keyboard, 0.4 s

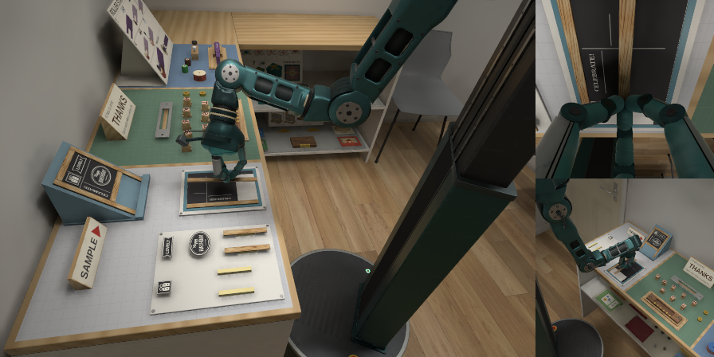R -62 553 602, 9 100 1, 36 -4 93, 1, tips 0 -10 153, 9 5 154, -6 3 151. Base. Camera 1456, 5 68 73, 100 -7 0

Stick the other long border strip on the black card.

> a9 f13 w44 x1
